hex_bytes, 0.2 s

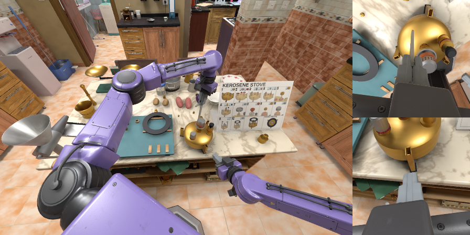R 192 598 263, -27 57 77, 95 0 33, 0. L 135 451 503, -4 100 -4, 68 0 -73, 5. Base. Head 31 49. Camera 701, 0 75 66, 100 0 0

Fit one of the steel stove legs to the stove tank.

800800800800800800FFF9048E38537F87EF78AFFF800800800800800
